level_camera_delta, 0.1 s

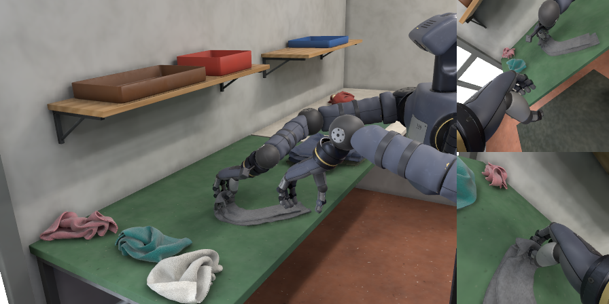R -47 588 1272, -23 96 14, -83 -27 48, 1, tips 18 46 120, 23 63 126, 4 61 126, -13 54 122, -28 55 109. L 158 454 932, 0 100 0, 77 0 -64, 52, tips 15 -13 124, 21 -80 125, 4 -80 125, -13 -81 122, -27 -83 109. Base. Camera 647, -2 32 95, 100 5 0

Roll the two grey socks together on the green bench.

R493509505506500511499t503531480i496472488m500485493r500500500l500500500 L500500500500500500501t500500500i500500500m500501500r500500500l500500500 B500500500
